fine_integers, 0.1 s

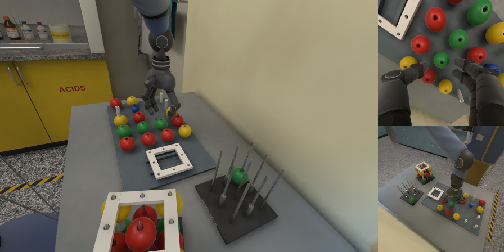R 770 20 96, 0 0 -100, -62 79 0, 56, tips 0 -40 177, 15 39 178, -15 39 178. Base. Camera 628 -567 471, 34 74 -59, 93 -35 9
76979,1986,9564,-10250,29678,-5,5611,0,-3997,17656,1517,3857,17819,-1517,3871,17805,0,0,0

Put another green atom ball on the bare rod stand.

77008,2001,9150,-10252,29679,-11,5612,0,-3989,17656,1517,3880,17819,-1517,3889,17803,4,4,-2
